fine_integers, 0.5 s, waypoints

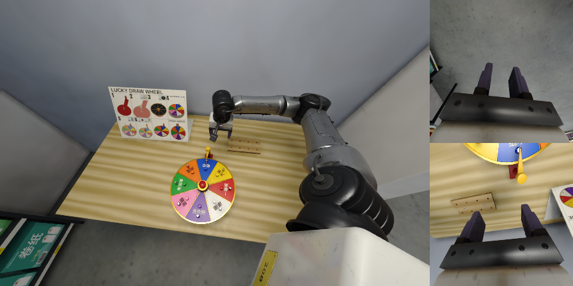R 405 -407 210, 1 0 -100, 89 45 1, 70. L 361 330 187, 0 0 -100, -86 -51 0, 34. Base. Head -56 57. Camera 200 -58 736, 31 -46 -83, -83 -56 0
40457,-40724,20971,16493,26679,125,7025,36064,33008,18742,-27223,15604,-11,3382,0,0,0,-9768,9875

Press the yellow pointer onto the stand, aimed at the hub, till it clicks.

34292,-48749,23171,16330,26815,107,7013,36104,33105,18831,-27220,15600,6,3382,-31,64,-1,-9766,9875
